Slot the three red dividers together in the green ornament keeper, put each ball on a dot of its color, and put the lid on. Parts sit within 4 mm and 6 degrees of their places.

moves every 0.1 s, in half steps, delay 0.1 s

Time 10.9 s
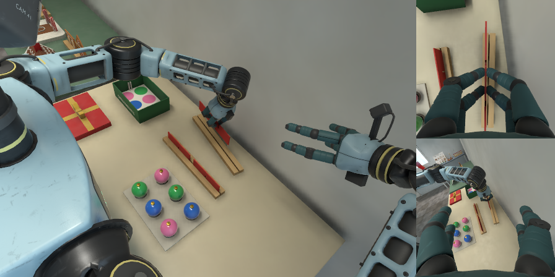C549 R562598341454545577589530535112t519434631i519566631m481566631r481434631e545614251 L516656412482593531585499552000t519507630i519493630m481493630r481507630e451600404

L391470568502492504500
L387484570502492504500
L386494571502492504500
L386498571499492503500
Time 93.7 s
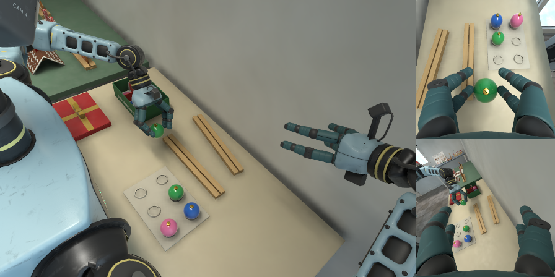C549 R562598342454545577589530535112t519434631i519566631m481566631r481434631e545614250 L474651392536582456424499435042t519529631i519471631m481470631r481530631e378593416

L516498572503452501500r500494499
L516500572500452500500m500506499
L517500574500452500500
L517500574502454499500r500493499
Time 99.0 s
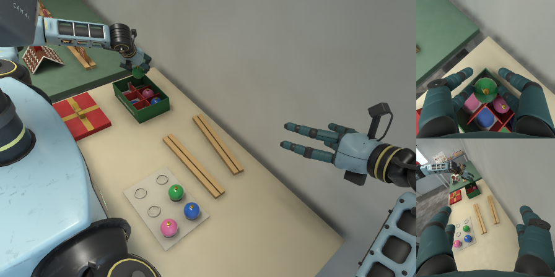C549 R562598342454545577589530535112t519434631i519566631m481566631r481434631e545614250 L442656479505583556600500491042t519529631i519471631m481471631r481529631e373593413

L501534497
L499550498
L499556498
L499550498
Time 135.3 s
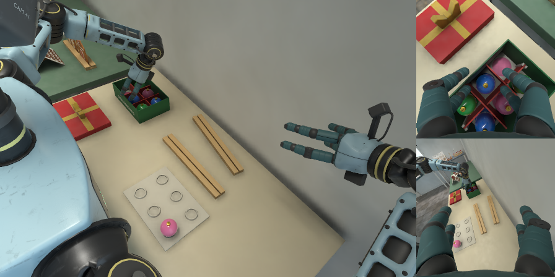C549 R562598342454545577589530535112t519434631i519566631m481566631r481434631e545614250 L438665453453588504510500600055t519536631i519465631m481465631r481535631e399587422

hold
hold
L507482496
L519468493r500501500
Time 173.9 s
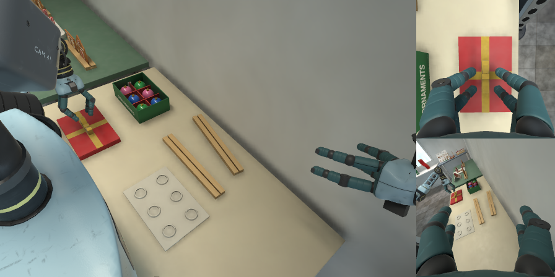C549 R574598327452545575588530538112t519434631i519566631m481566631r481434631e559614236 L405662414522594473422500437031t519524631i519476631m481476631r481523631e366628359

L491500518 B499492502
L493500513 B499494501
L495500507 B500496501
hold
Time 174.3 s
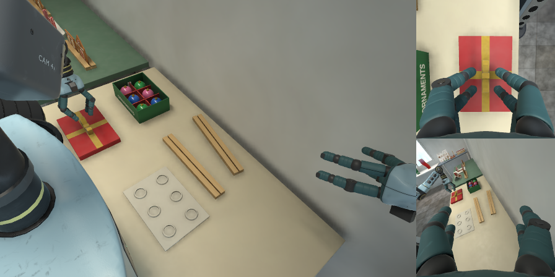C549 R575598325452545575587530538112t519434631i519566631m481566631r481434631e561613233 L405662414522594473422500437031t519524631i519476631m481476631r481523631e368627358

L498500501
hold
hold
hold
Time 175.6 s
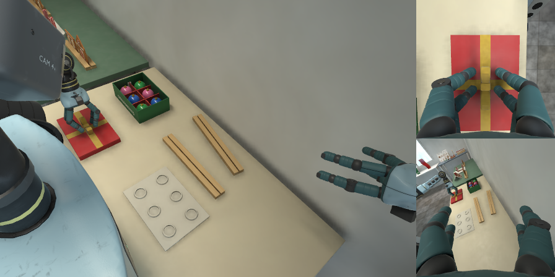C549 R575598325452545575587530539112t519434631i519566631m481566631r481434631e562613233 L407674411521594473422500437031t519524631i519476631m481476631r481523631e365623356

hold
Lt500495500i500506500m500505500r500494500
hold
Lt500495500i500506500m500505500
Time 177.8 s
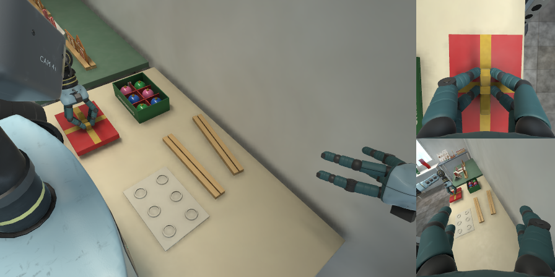C549 R575598325452545575587530539112t519434631i519566631m481566631r481434631e562614233 L407668411522594473422500437012t519514630i519485631m481484631r481515631e362619356

L536404540500500500500e500414563
L558422563e521414586
L574446581e543424599
L584472592
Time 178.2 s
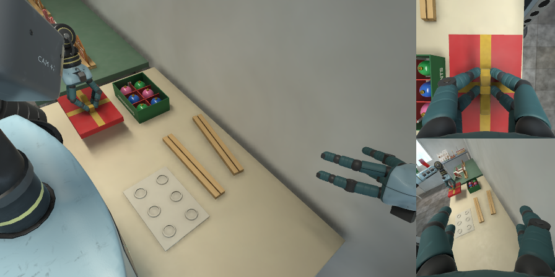C549 R575598325452545575587530538112t519434631i519566631m481566631r481434631e562613233 L414653418521594473422500437012t519514630i519485631m481484631r481515631e362605365

L587486597
L585494598
L585498598
L583500595504498500500
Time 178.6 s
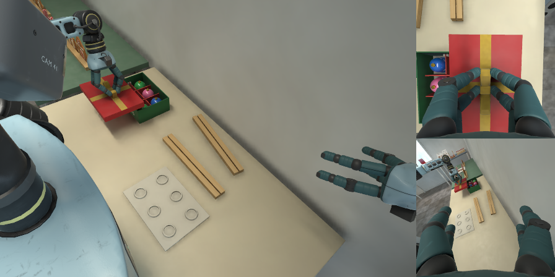C549 R575598325452546575587530538112t519434631i519566631m481566631r481434631e562614233 L429651435521593472422499437012t519514630i519485631m481484631r481515631e375593383

L579502590
L569504580
L555508566
L539512547
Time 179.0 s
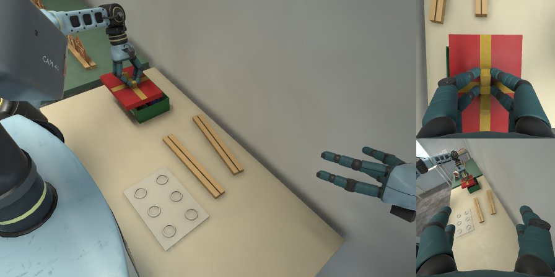C549 R576598325452546575587530538112t519434631i519566631m481566631r481434631e562614233 L443652450522594472423499437012t519514630i519485631m481484631r481515631e397586396

L525514532
L511510517
hold
L500500500
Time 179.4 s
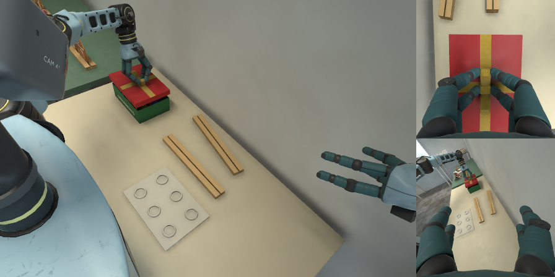C549 R576598325452546575587530538112t519434631i519566631m481566631r481434631e562614233 L448654456522594473423500437012t519514630i519485631m481484631r481515631e410588399

hold
hold
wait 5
L500500496
L501504493
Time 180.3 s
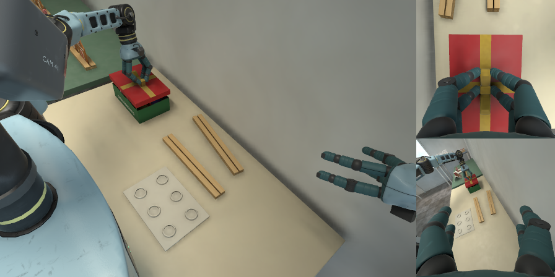C549 R575598325452546575587530539112t519434631i519566631m481566631r481434631e562614233 L448654456522594474423500437012t519514630i519485631m481484631r481515631e410588399

L500508491
L499510494
L497512495
L498512496
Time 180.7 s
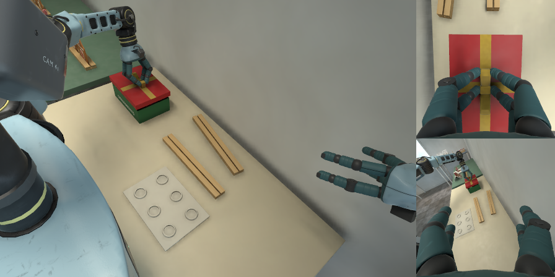C549 R575598325452546575587530539112t519434631i519566631m481566631r481434631e562614233 L448656455522594474423500436012t519514630i519485631m481484631r481515631e410588399

L500510496
L501510497
L501510497
L498510496
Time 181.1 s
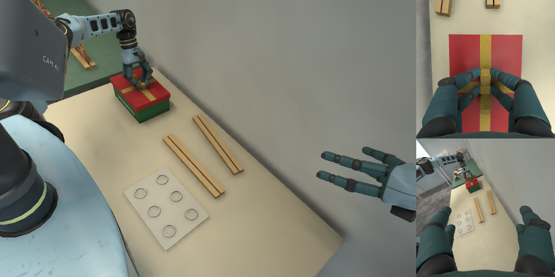C549 R575598325452546575587530539112t519434631i519566631m481566631r481434631e562614233 L448658455522594474423500437012t519514630i519485631m481484631r481515631e410589399

L498512496
L498512496
L499512498
L499510498
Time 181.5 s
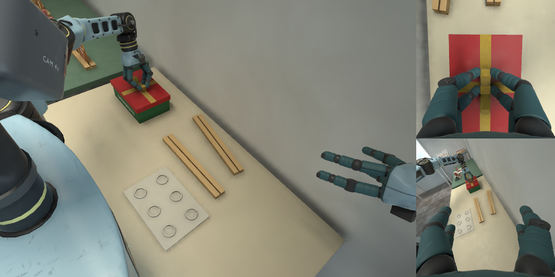C549 R575598325452546575587530539112t519434631i519566631m481566631r481434631e562614233 L448661455522594474423500436012t519514630i519485631m481484631r481515631e411591399

L498508496
L500506496
L500504496
L498502496
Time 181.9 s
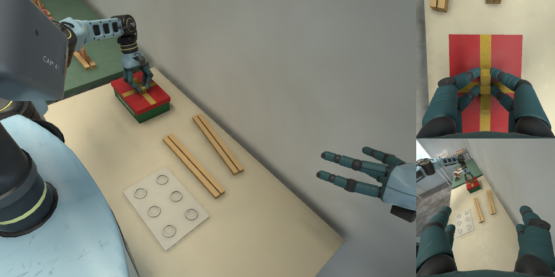C549 R575598325452546575587530539112t519434631i519566631m481566631r481434631e562614233 L448663455522594474423500437012t519514630i519485631m481484631r481515631e412592399

L498500496
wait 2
Lt500492497i500514494m500514494r500486495
Lt500499500i500501500m500501500r500499500
Lt500502500i500498500m500498500r500502500
Lt500504500i500496500m500496500r500504500
L501500497t500507500i500493500m500494500r500506500
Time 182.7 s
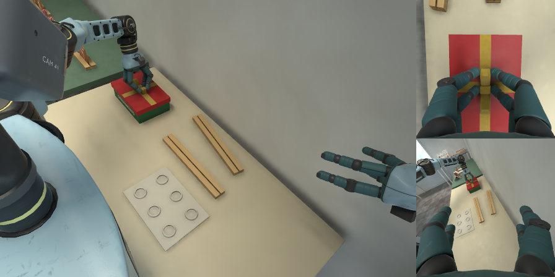C549 R575598325452546575587530539112t519434631i519566631m481566631r481434631e562614233 L448663455522594474423500436016t519515631i519483632m481482631r481517631e412592399

Lt500507500m500494499r500506499
Lm500497500r500504500
L498498496t500502500i500499499
hold
hold
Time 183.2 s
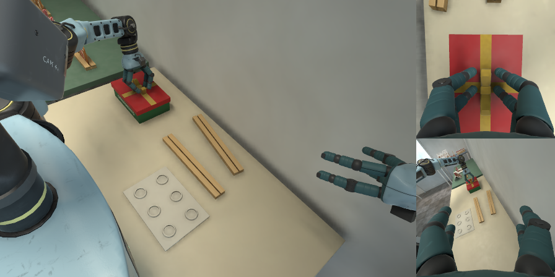C549 R575598325452545575587530539112t519434631i519566631m481566631r481434631e562614233 L448663455522594474423500437029t519523631i519477631m481477631r481522631e412592399

hold
L500480496
L500458496t500507500i500493500m500494500r500507500
L500430496t500509500i500491500m500492500r500509500
L497412495m500492500
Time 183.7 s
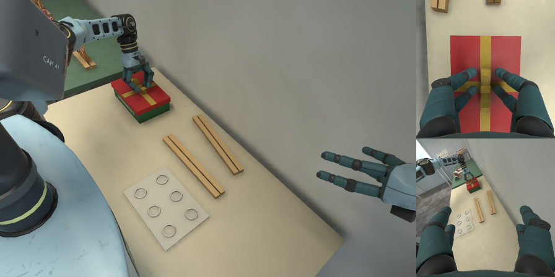C549 R575598325452546575587530539112t519434631i519566631m481566631r481434631e562614233 L448661455522594474423500436031t519524631i519477631m481476631r481523631e411591399

L497396486
L495388476500498500500
L492396462
L489416452
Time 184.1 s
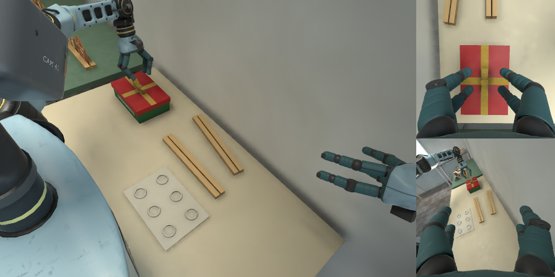C549 R575598325451545575587530539112t519434631i519566631m481566631r481434631e562614233 L448644454522594474423500436046t519531631i519469631m481469631r481531631e405584398

L490444449
L490466453
L495482467
hold
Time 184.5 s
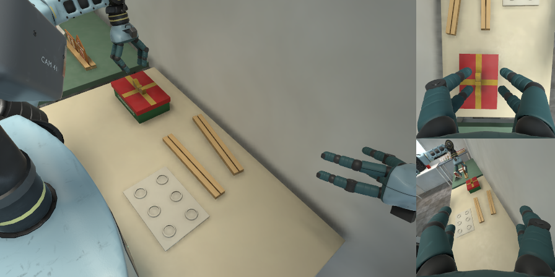C549 R575598325451545575587530539112t519434631i519566631m481566631r481434631e562614233 L446633446522594475423501436046t519531631i519469631m481469631r481531631e394582394

hold
hold
hold
hold
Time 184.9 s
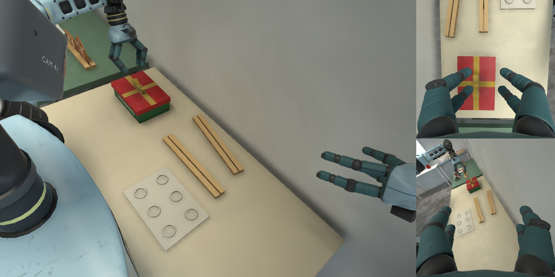C549 R575598325452545575587530539112t519434631i519566631m481566631r481434631e562614233 L446632444522594474423500436046t519531631i519469631m481469631r481531631e392582394

hold
hold
hold
hold
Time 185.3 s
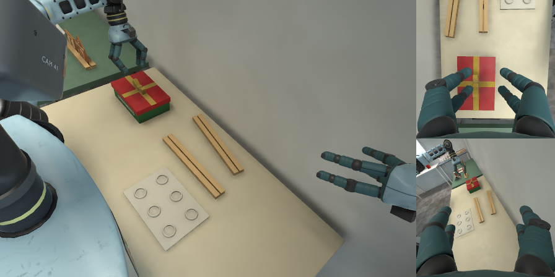C549 R575598325452546575587530539112t519434631i519566631m481566631r481434631e562614233 L446632444522594474423500436046t519531631i519469631m481469631r481531631e392582394

hold
hold
hold
hold
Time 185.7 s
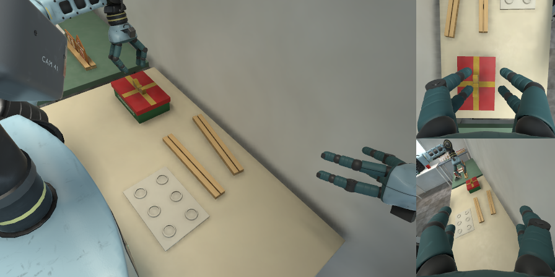C549 R575598325452546575587530539112t519434631i519566631m481566631r481434631e562614233 L446632444522594474423500436046t519531631i519469631m481469631r481531631e392582394

done
